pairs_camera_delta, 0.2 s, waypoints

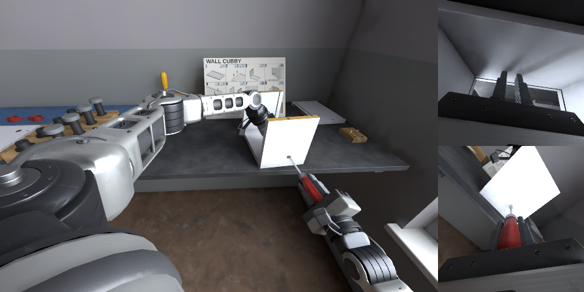R 251 104 497, -14 -58 80, 47 -75 -47, 27. L 216 -16 680, 56 64 53, -7 -60 80, 17. Base. Head 46 35. Camera 1213, 0 -82 -58

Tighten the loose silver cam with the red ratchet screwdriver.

R: position x=+0 y=+3 z=-1 rotation rx=+1.4 ry=+7.0 rz=-9.8 grip=-10 | L: position x=+1 y=+4 z=+2 rotation rx=-0.1 ry=+0.0 rz=+0.3 grip=+1 | base forward=+0 left=+0 turn_left=+0.0 | head pan=-0.1 tilt=+0.0
